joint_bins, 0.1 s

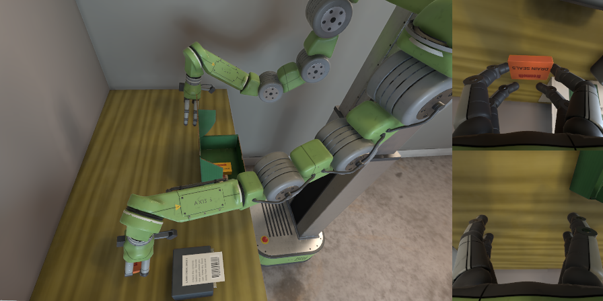R joints 7 -4 45 77 127 140 29, 526 -248 904, 14 0 -99, 0 100 0, 126, tips 18 -75 147, 18 74 147, -18 74 147, -18 -74 147. L joints 12 27 29 41 30 -96 -66, 688 326 869, 30 4 -95, -13 99 0, 63, tips 19 43 147, 18 -36 147, -18 -23 145, -18 24 145. Torso joints 734. Base. Camera 502 526 1546, -13 -64 -76, -99 12 7

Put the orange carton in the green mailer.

128 128 128 128 128 128 128 255 128 128 128 128 128 128 128 128 128 128 128 128 125 115 142 135 135 110 138 96 128 128 128 128 128 128 128 128 128 128 128 128 128 128 128 128
